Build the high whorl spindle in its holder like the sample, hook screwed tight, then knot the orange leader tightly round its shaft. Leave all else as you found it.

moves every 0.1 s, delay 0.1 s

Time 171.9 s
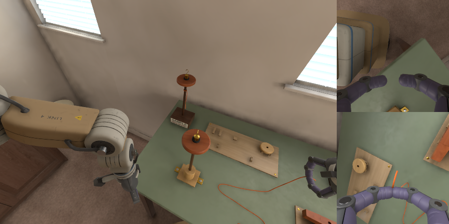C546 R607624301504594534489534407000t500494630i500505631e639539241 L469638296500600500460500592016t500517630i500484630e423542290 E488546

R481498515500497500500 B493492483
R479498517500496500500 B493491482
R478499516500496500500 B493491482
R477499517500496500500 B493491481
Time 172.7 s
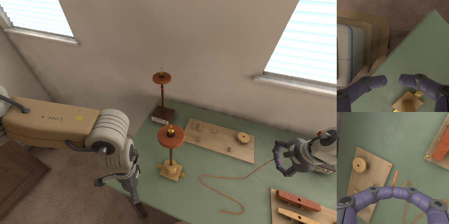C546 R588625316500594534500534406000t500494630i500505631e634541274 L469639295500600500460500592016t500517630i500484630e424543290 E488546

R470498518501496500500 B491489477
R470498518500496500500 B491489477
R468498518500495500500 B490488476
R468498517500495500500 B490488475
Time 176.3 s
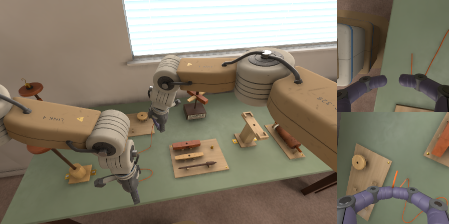C546 R484626355483594530547534419000t500494630i500505631e543543316 L469639295500600500460500592016t500517630i500484630e423543289 E488546

R498499498 B499499498
hold
R500498499
hold
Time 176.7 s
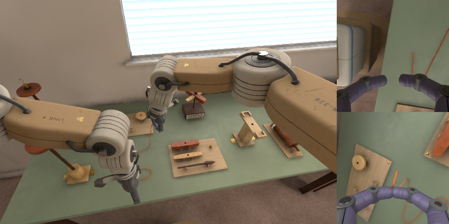C546 R483626355483594530547534419000t500494630i500505631e543543316 L469639295501600500460500592016t500517630i500484630e424543289 E488546

hold
hold
hold
hold
L499505504i500501500
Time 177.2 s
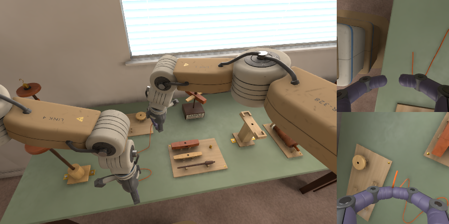C546 R483626355483594530547534419000t500494630i500505631e543543315 L469639295501600500460500592016t500517630i500484630e424543289 E488546

L497512510t500499500
L495523518
L493532524
L493537523
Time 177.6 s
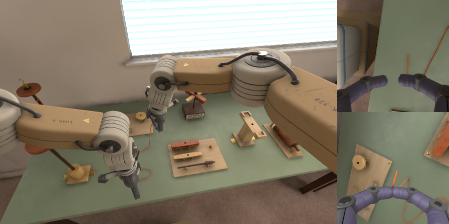C546 R483626355483594530547534419000t500494630i500505631e543543315 L467649303500600499460501592015t500516630i500485630e425549289 E488546

L495536518
L497530510
L499521503
L500512500
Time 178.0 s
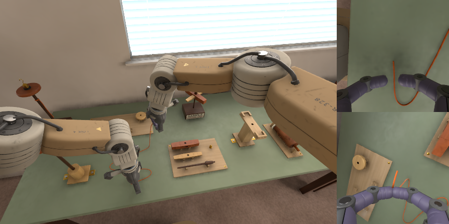C546 R483626355483594530547534419000t500494630i500505631e543543315 L466663308501600499461501592014t500516630i500485630e429558287 E488546

L500505499
L500501498
hold
hold
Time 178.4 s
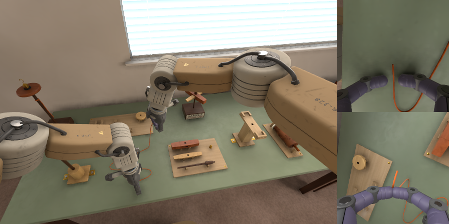C546 R483626355483594530547534419000t500494630i500505631e543543315 L466664308501600500460500592014t500516630i500485630e429559287 E488546

hold
Lt500496500i500505500
hold
Lt500496500
Lt500497500i500505500
L500499499500500501500t500497500
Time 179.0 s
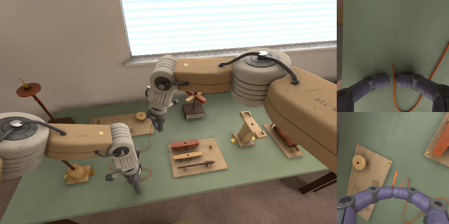C546 R483626355483594530547534419000t500494630i500505631e543543315 L466664308501600500460500592005t500512630i500490630e429559287 E488546

Lt500497500i500505500
Lt500496500i500504500
hold
Lt500496500
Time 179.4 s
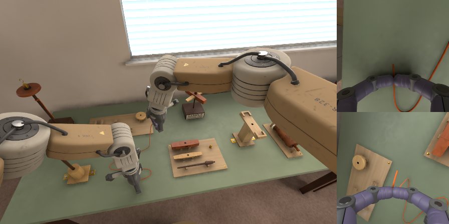C546 R483626355483594530547534419000t500494630i500505631e542543315 L466664308500600500460500592000t500508630i500494630e430559287 E488546

Lt500497498i500507496
L500500499t500492494i500515490
Lt500488491i500521485
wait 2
R507493494499501500500 L500495499
R516487489497503499500 L499490499500499500500
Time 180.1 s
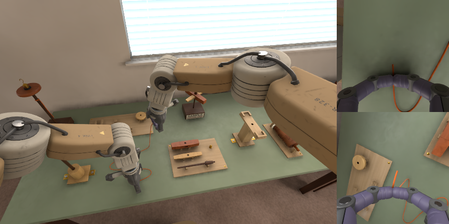C546 R484625354483594530547534418000t500494630i500505631e544542316 L466664308500600500460500592000t500507630i500495631e430559287 E488546

R527479483495505498500 L497482498500493500500
R535472477494507498500 L493474495500485500500
R539469474493507498500e530470505 L486467491500471500500e474482502
R541469473492507497500e529460501 L480463488500458500500
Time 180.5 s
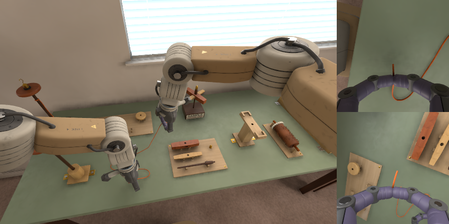C546 R497615346487596524540527412000t500494630i500505631e556534319 L462654306500600500440500580000t500507630i500495631e422553288 E488546

R541470473492508496500e528458497 L476461486500450500500
R540472473492508496500e527460493 L475461486499448499500e465481495
R544478471491508497500e530462490 L473460487499446499500e468470495
R546485470491508497500e533471490 L473461485499446500500e471465494
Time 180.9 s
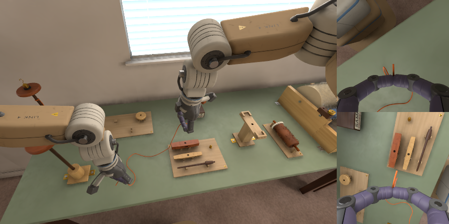C546 R516604334494599514530516406000t500494630i500505631e570516316 L452637301501600501401501516000t500507630i500495631e407543286 E488546

R546488470491507497500e534482490 L473465484499446500500e473466490
R545489471492507497500e534484488 L470468483499446500500e472468486
R542490472492507497500e532487487 L467470482498446500500e469472481
R536491475493506497500 L468473482498450500500e469475479
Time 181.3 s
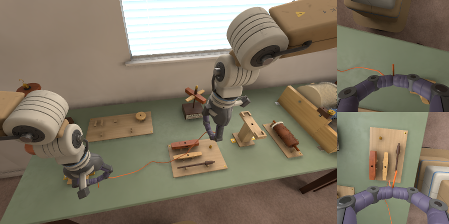C546 R533600324498600505522506403000t500494630i500505631e581511312 L441625295500600501414501448000t500507630i500495631e397533282 E488546

R522494484495504498500 L480484488499469500500e481485486
L493494495e496496496
Le502500501
L500499500499500500500
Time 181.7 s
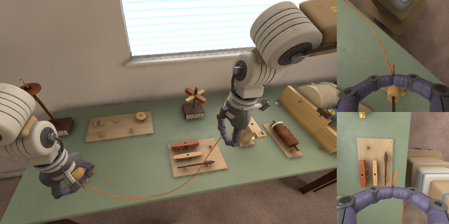C546 R541599319500600500517500401000t500494630i500505631e590509309 L434619292500600500439500421000t500507630i500495631e389526276 E488546

hold
L501499498
hold
hold
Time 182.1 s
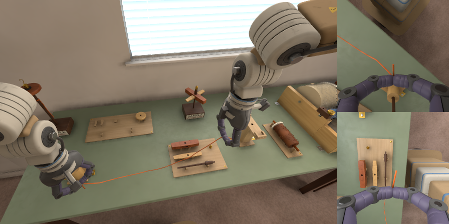C546 R541599319500600500517500401000t500494630i500505631e590509309 L434619291501600500439500420000t500507630i500495631e389526276 E488546

hold
R500499499 L501499499
hold
hold
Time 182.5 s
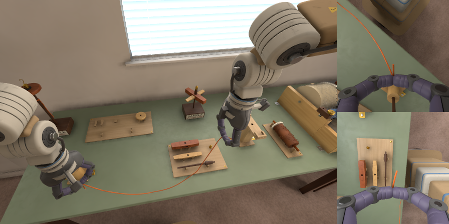C546 R541599319500600500517500401000t500494630i500505631e590509309 L434620291501600500439500421000t500507630i500495631e389526276 E488546

hold
hold
L484489491501479500500
L467481484501460501500e470483473
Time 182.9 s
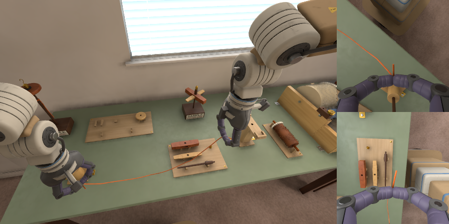C546 R541599319500600500517500401000t500494630i500505631e590509309 L432618290500600500449500414000t500507630i500495631e386525274 E488546

R499498498501500499500 L456483481500458501500e466482465
L453489483500464500500e466491461
R497500500500499500500 L450493488500469500500
R493503500500500502500 L449496493499474500500
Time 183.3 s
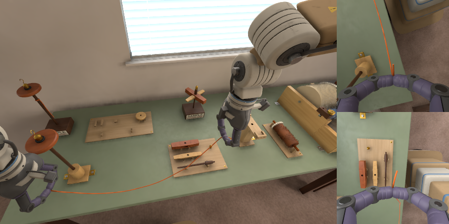C546 R540599319500600500517500402000t500494630i500505631e589509310 L412613284500600501502501400000t500507630i500495631e371521257 E488546

R479511499499500505500 L449498501499479500500
R465519499499500508500 L451498508500481501500
R461521500499500509500 L454498518500480501500
R464520500499500509500 L456498526500479501500
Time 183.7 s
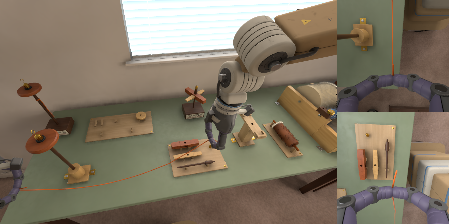C546 R527606319491600498518500402000t500494630i500505631e583515314 L391613288501600500534500406000t500507630i500495631e364524245 E488546

R471516500499500508500 L463499532500478501500
R476512499499500506500 L469498538501478501500e513496524
R482509499500500505500 L477498544501478501500e520497535
R488506499500500504500 L483497549501480502500
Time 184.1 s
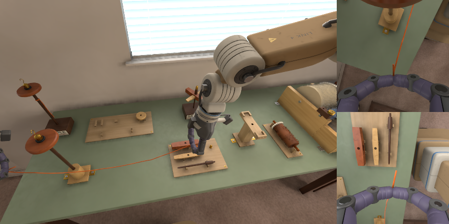C546 R516612319482598497518500402000t500494630i500505631e578521317 L376612303501600500563499422000t500507630i500495631e369524253 E488546

R494503499 L494498550501485502500
R497501499 L503498551501489501500
R498501499500500501500 L512498551502493501500
R497502499500500502500 L521498549503496501500
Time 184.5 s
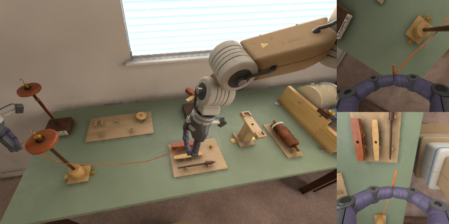C546 R513613319480598497518500402000t500494630i500505631e577523317 L375612325501600500576499435000t500507630i500495631e385527273 E488546

R498502499 L530499543503498501500
R498501499 L537499538504498501500
R499500499 L543498532505497500500
L546497525505496499500
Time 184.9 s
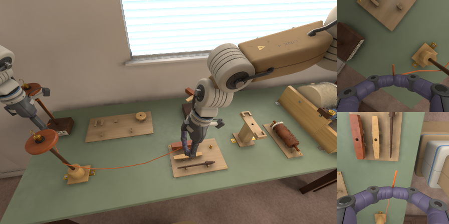C546 R512614319479598497518500402000t500494630i500505631e576524317 L386612340500600504578502438000t500507630i500495631e402533284 E488546

L547496519505497498500
R500499499 L547496516507499497500
R496503500500500501500 L545495514508502495500e500496500
R489508500499500503500 L544493513509504494500
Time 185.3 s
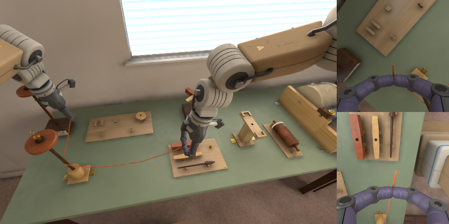C546 R511615319479598497518500402000t500494630i500505631e575524318 L408611351505599514580504440000t500507630i500495631e413534288 E488546

R477517501499500506500 L543492513509505494500
R466526502499500508500e480523505 L541492513509505494500
R461531504499500509500e476529504 L539492513509505494500
R460531504499501510500 L536491513509505495500
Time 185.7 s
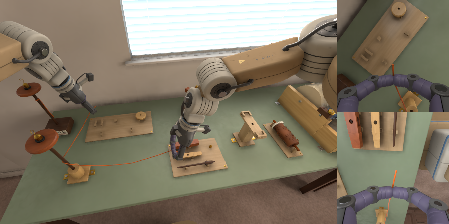C546 R498626320469595494518500402000t500494630i500505631e568534319 L427608359514596526576506435000t500507630i500495631e410533287 E488546

R461531503499501510500 L534491513508505496500e511507504
R461532504499500510500 L535491513508505496500e514508505
R463532504499500511500 L534492513508505496500e515507504
R464533504499500512500 L534491514509505496500e516507502
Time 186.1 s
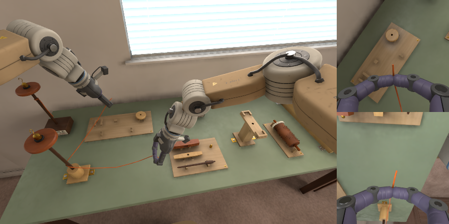C546 R481639322456589492518499402000t500494630i500505631e559548318 L441604366522591535571510431000t500507630i500495631e414534288 E488546

R464536503499501512500 L534492513509505496500
R463535503499501512500 L533491513509505496500
R461532501499500512500 L533492513508505496500
R460526500499500511500 L530492512507504496500
